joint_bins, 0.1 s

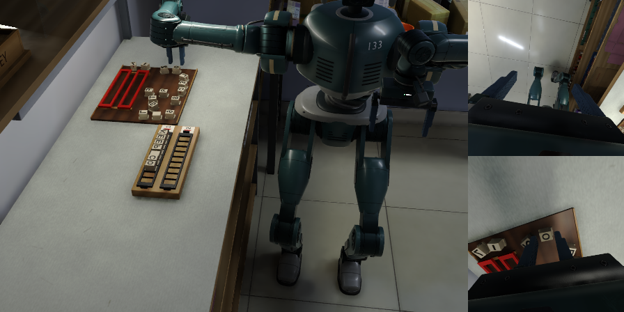R joints 121 75 69 95 83 80 12, -186 -603 876, 1 -1 -100, 5 100 -1, 34. L joints 122 35 -96 104 -61 96 -111, 398 121 1069, 0 0 -100, 0 -100 0, 110. Torso joints 318. Base. Camera 1467 -58 1790, -77 -16 -62, -19 98 -1

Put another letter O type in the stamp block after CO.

128 128 129 128 128 127 125 78 128 128 128 128 128 128 128 255 128 128 128 128
